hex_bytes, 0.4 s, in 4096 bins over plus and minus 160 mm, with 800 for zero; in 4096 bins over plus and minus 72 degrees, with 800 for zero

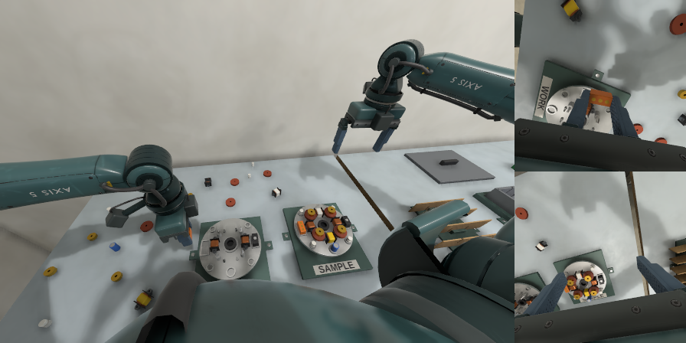R 278 275 397, -1 100 1, 100 1 7, 110. L -171 392 204, 0 100 0, -30 0 95, 33. Base. Camera 1298, 0 68 74, 100 0 0

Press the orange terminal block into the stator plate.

8008008008008008000006BD76A9548037FC8DCFC0800800800
